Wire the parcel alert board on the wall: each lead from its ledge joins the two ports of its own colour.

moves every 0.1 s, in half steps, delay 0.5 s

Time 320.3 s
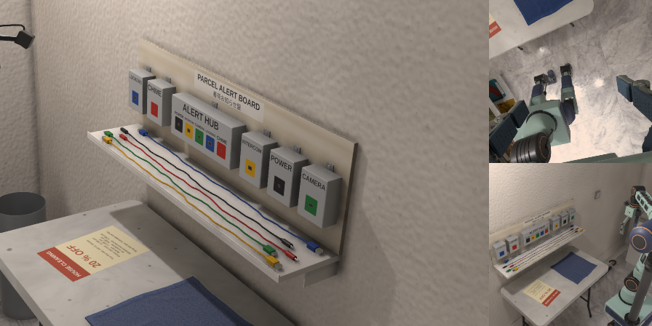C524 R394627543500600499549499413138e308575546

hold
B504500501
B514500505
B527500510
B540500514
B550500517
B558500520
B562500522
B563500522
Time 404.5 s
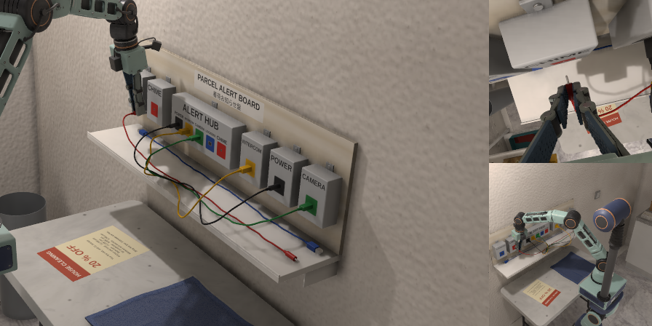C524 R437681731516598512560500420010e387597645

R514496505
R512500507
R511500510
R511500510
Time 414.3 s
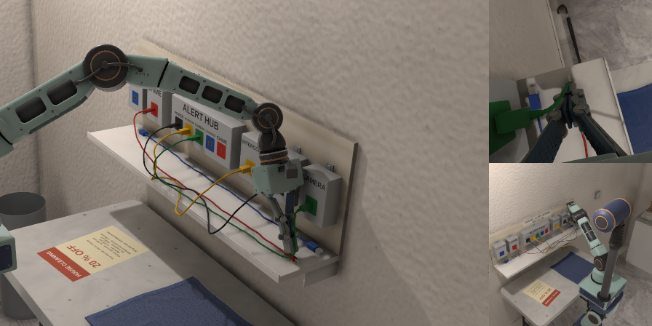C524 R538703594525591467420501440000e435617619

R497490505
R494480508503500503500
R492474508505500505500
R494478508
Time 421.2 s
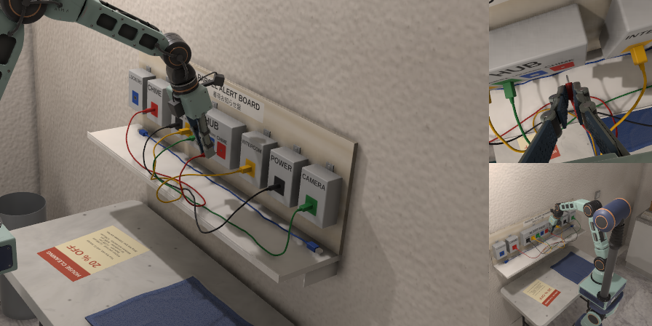C524 R487680664529593522560500420010e393582611

R511500510
R511500510
R510500508
R510500508
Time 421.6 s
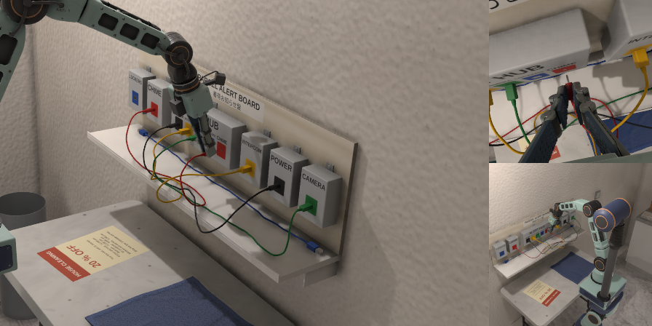C524 R488680666529593522561500420010e395583612

R510500506
hold
hold
R512500507
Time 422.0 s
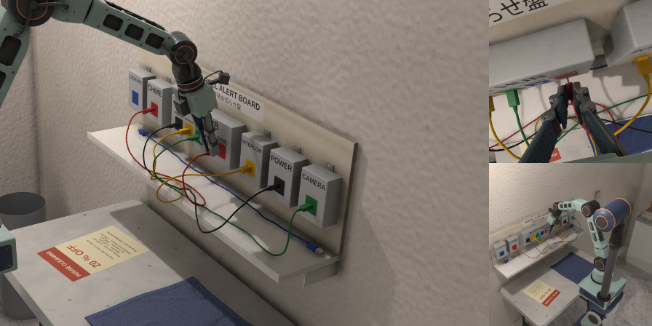C524 R490680667529593522561500420010e397584614

R515500510503500497500
R518500512
R520500513503500495500
R523500517
R526500518
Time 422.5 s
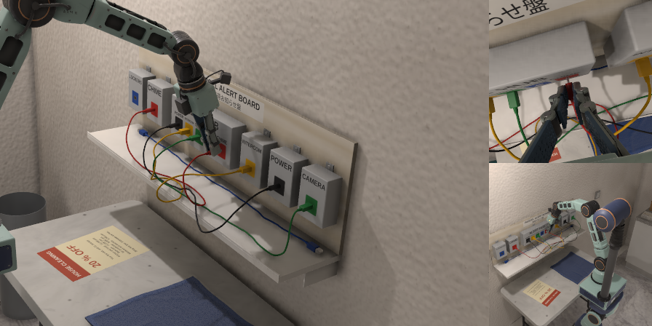C524 R491680668528593522561500420010e398584614

R526500518
R518500512
R512500507
R505500503
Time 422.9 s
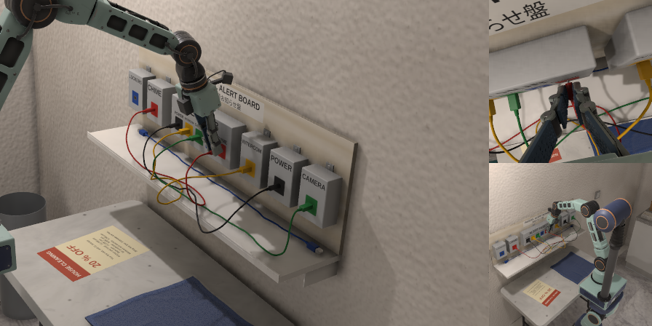C524 R492680668528593522561501421010e399585615

R502500499501502498500
R498500499
hold
hold
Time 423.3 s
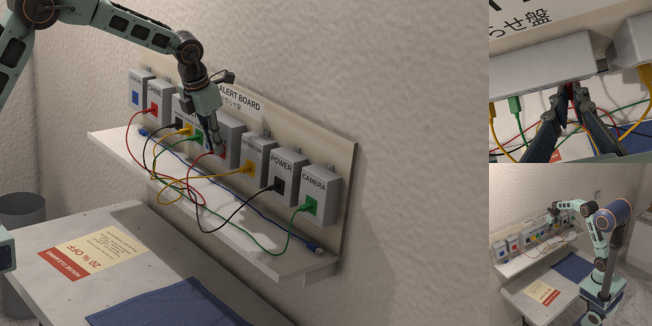C524 R493680669528593522561501421010e399585615

R499500498500500500511
hold
hold
hold
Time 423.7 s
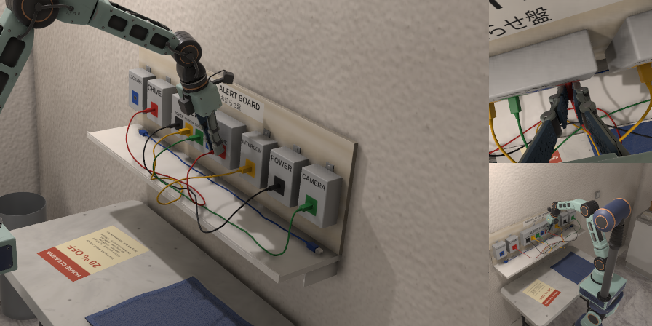C524 R492680669529593523561500420010e398585614

R498496501
R489476497
R477460498499500498500
R453462519500500494500
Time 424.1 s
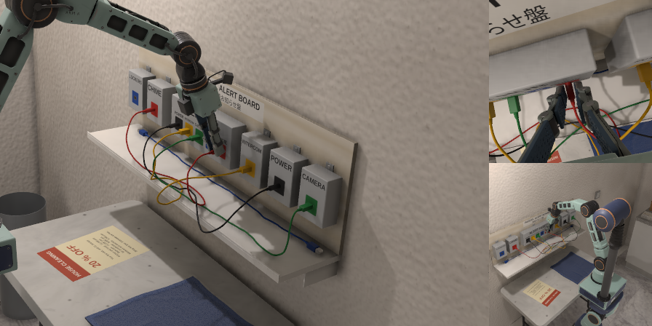C524 R492680669529593523561500420022e398585614

R431480545501500489500
R420494565503498487500
R417500570502498485500
R419504569502500485500
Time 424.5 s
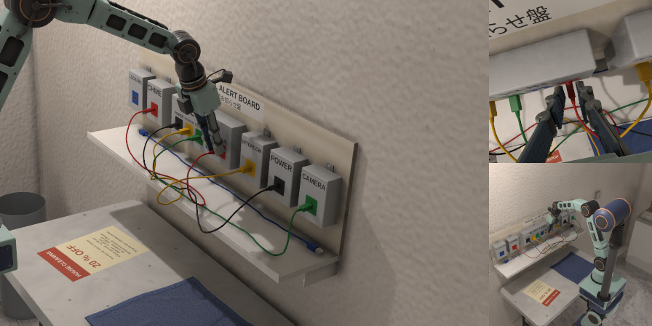C524 R491677668530593523560500420022e395583613

R419504569504498484500
R419502569505498486500
R419502569503500487500
R420502571502500485500
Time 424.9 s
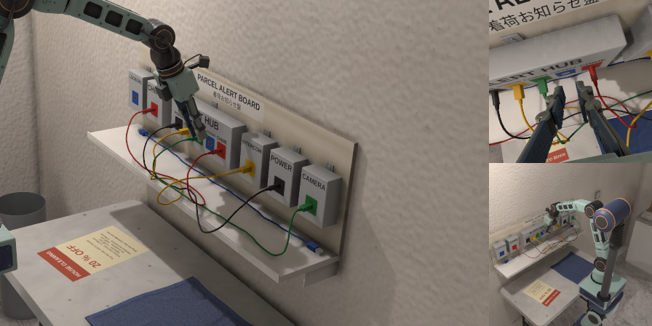C524 R476673679537589525561496421022e383579611

R418504572504498484500
R419502569505500486500
R419502569505500486500
R420502571504498484500
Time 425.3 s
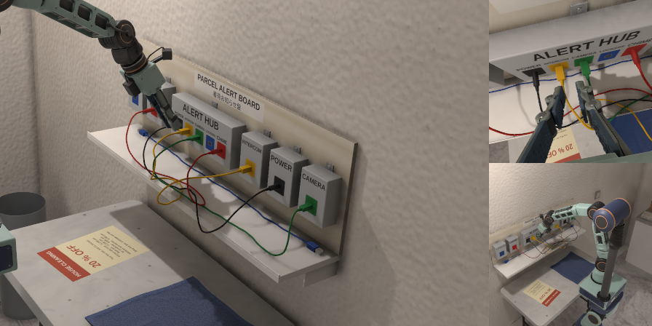C524 R458673694547584528561492422022e374577612

R420502571504498484500
R422504573504500484500e463518554
R433510574503500487500e462524560
R464526566503498489500
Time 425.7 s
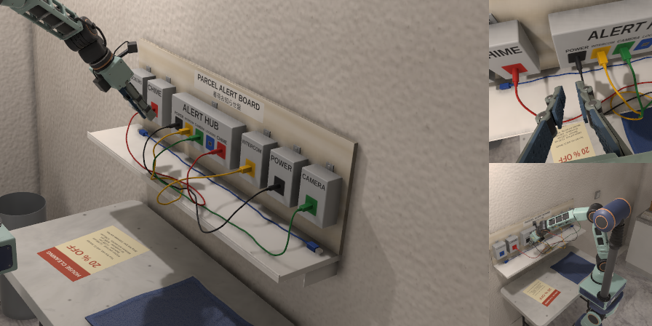C524 R439674709556577530561487422022e369578617

R499540556502498493500
R526546543
R541546530501500498500
R549546522
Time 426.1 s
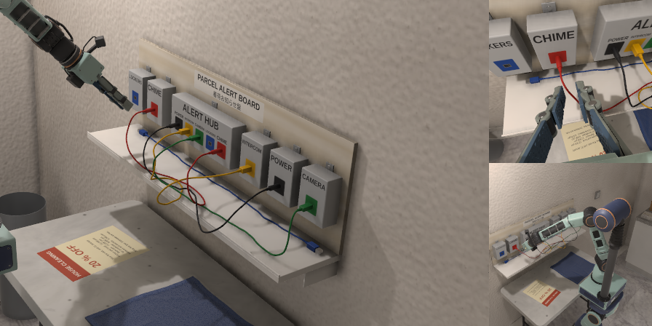C524 R422675724564569533560481422022e361582628

R549546522
R549544522
R547544522
R541538520
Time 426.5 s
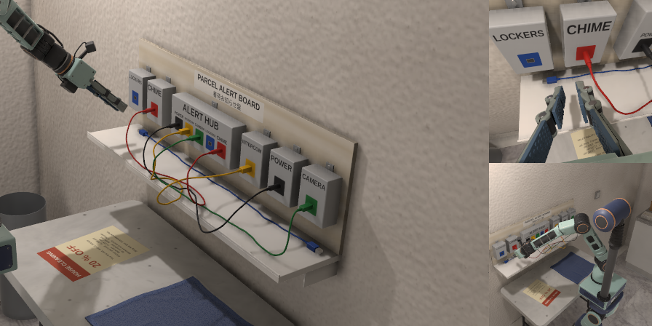C524 R422683735567566533559479422022e360589641

R531530514
R517516508
hold
hold
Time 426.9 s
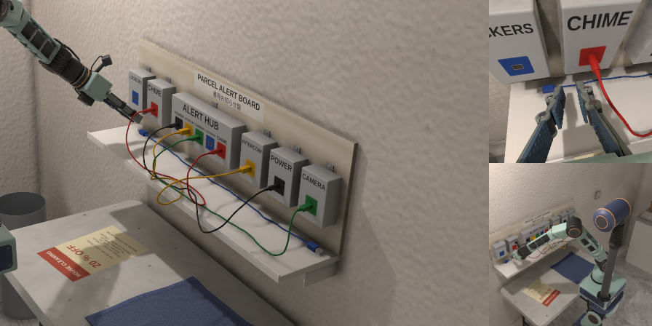C524 R433693740568566533559479422022e363596650

hold
R513514509500498500478
R525528516500496500500
R529532517
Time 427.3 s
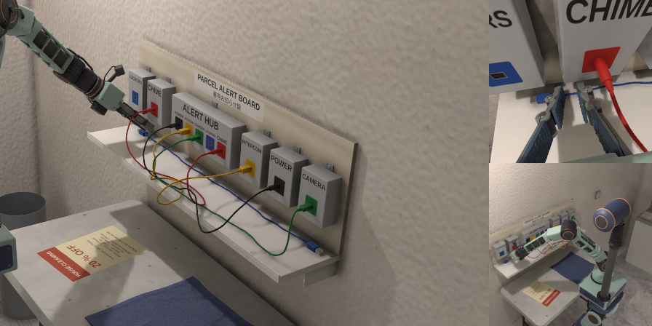C524 R438699743568566534559479422022e365600654

R522526513
R507516504
R494508493
R476504482
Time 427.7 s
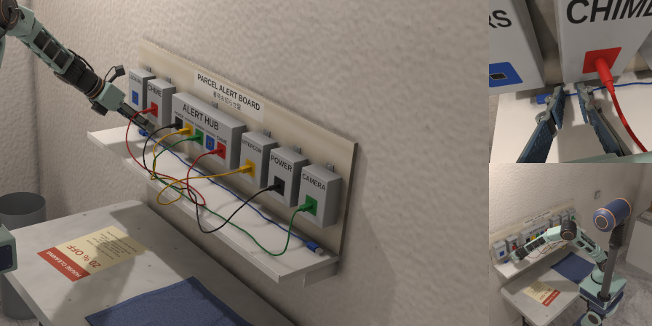C524 R440700744567566534560479422016e366602656

R464500473
R459498470
R456500468
R458502468
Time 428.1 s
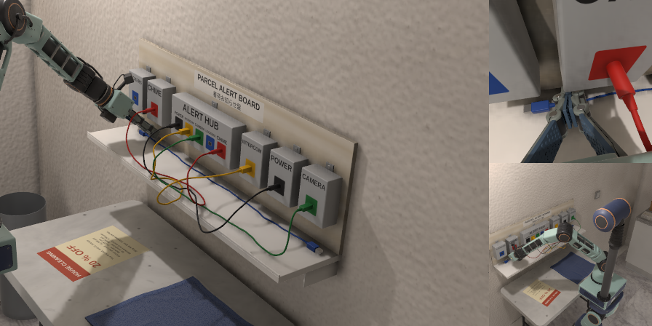C524 R443705746567566535560479423000e367605659

R458498468
R469484477
R482470486
R487466489
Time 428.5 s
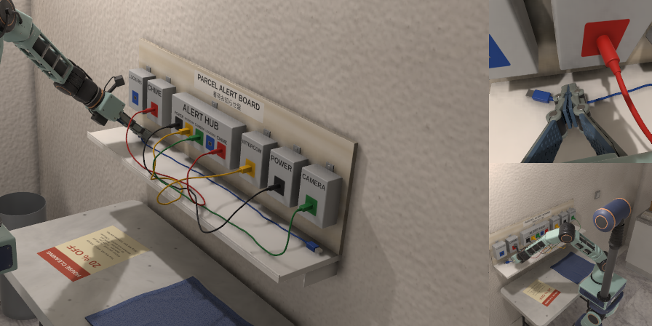C524 R436705740567566535561480423000e360601655

R487468489
R492480494
hold
hold
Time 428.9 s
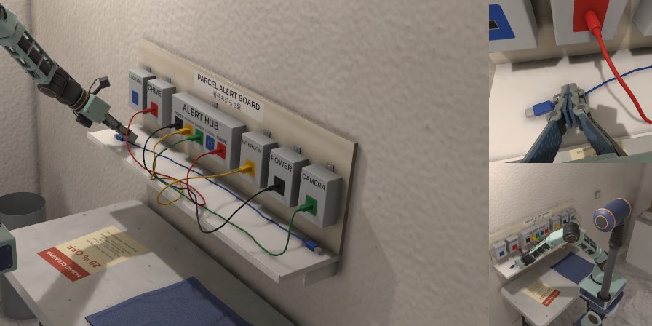C524 R428703734567565535560479423000e356596650

hold
R493498496498492501500
R486498493494482502500
R483494490490474503500
